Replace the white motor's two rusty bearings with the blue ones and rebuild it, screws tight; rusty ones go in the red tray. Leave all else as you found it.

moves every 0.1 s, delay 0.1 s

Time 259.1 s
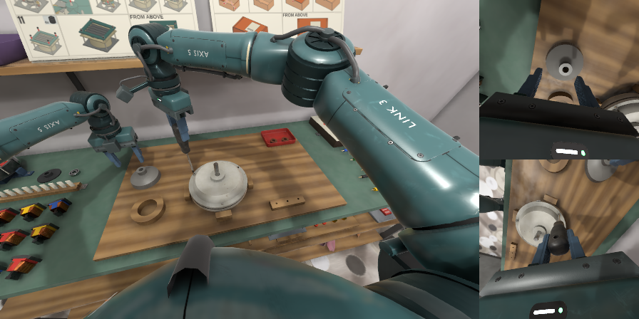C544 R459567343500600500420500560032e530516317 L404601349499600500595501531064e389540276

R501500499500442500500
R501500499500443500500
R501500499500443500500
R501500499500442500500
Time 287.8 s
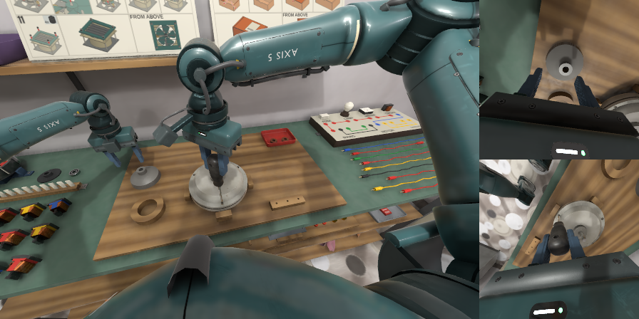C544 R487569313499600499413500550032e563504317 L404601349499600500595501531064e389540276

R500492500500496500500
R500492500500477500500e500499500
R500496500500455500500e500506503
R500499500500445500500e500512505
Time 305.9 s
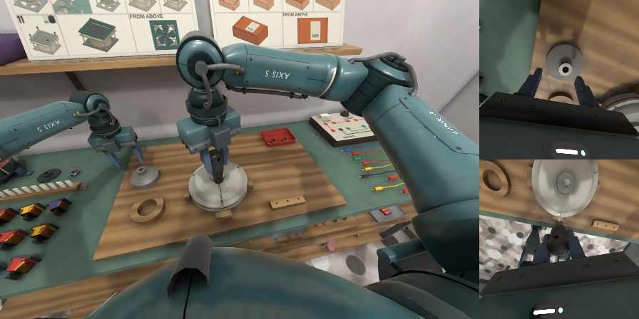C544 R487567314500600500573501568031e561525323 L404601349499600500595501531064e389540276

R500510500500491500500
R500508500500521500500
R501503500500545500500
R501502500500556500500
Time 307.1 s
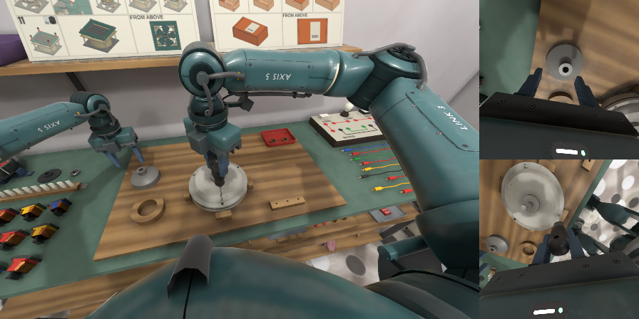C544 R488570314500600500571499430031e562521322 L404601349499600500595501531064e389540276

R500501499500559501500
R500501499499558501500
R499502499499558501500e501490497
R499502499500558500500
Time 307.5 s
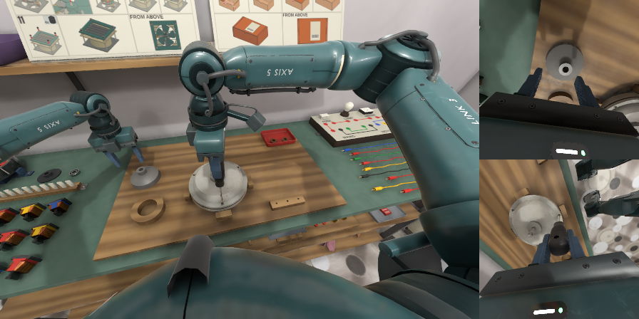C544 R488570313500600499493499400031e563517322 L404601349499600500595501531064e389540276

R499502499500558500500e500496499
R499502500499558500500
R499501500499558500500
R499502500500558500500
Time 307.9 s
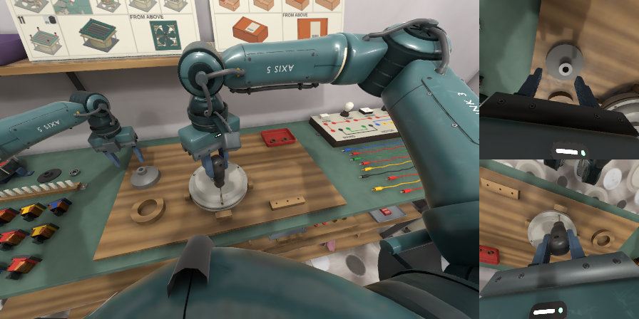C544 R487570313500600499420499441031e563514321 L404601349499600500595501531064e389540276

R499502500500558500500
R499501501500557500500
R499501501500553500500e500487495
R500501500500534500500
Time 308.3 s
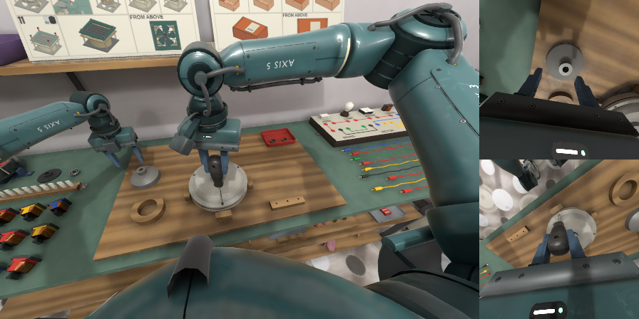C544 R487570313500600499402500522031e563510319 L404601349499600500595501531064e389540276

R500501500500513500500
hold
hold
R500496500
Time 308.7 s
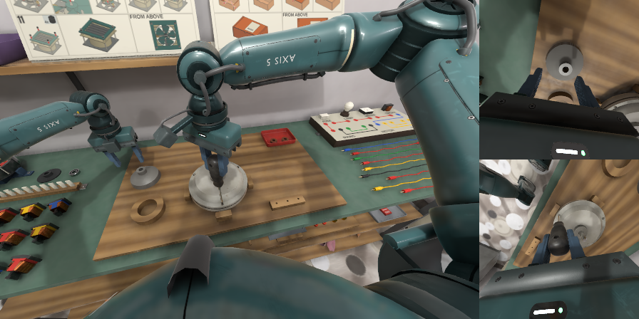C544 R487570313499600499414500550031e562507318 L404601349499600500595501531064e389540276

R500492500500495500500
R500492500500476500500
R500497500500455500500
R501500500500444500500
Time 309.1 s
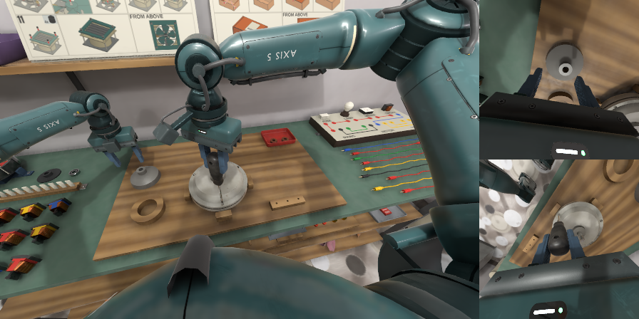C544 R487568313500600499407500537031e563507318 L404601349499600500595501531064e389540276

R501500499500443501500
R501500499500443501500
R501500500500443500500
R500499501500443500500e499509503
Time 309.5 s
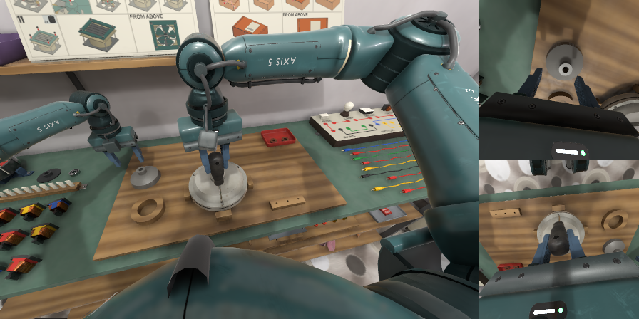C544 R487568313499600499410499455031e563513320 L404601349499600500595501531064e389540276

R500500500500442500500
R501500500500443500500
R501500500500442500500
R500500501500443500500
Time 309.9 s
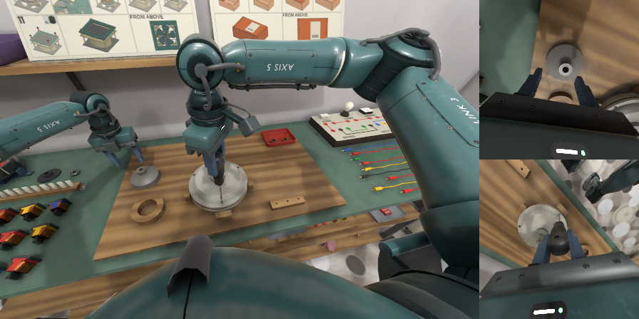C544 R488568313500600499475499403031e563518322 L404601349499600500595501531064e389540276

R500500501500443500500e499505501
R500500501500443500500
R500499501500442501500
R500500500500442500500
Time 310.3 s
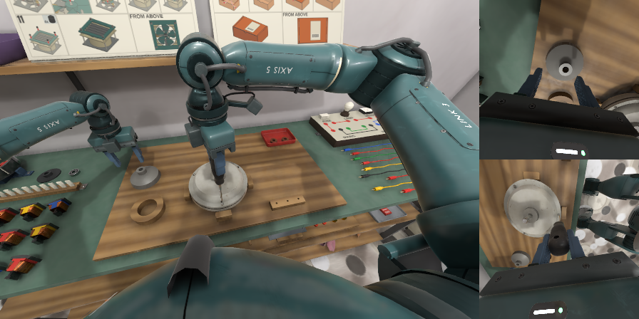C544 R488568314500600499556499417031e562521322 L404601349499600500595501531064e389540276

R500500500500443500500
R499500500500443500500
R499500501500442500500
R499500501500442500500
